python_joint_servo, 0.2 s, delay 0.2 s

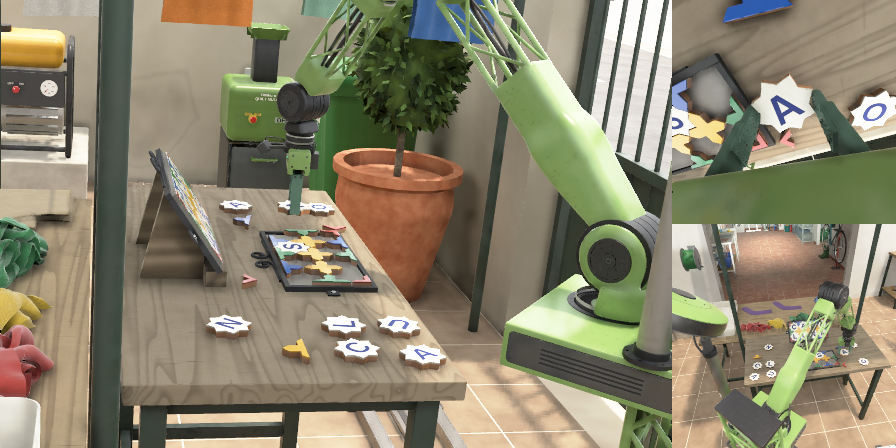R joints 5 40 107 0 32 -42, 826 -73 51, 1 0 -100, 60 -80 1, 68. Torso joints 617. Base. Camera -397 1800 699, 49 -82 -29, -84 -53 9
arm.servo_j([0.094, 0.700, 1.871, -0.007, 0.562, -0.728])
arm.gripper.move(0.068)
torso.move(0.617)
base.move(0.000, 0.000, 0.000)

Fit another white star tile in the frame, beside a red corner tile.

arm.servo_j([0.058, 0.631, 2.067, 0.011, 0.446, -0.515])
arm.gripper.move(0.055)
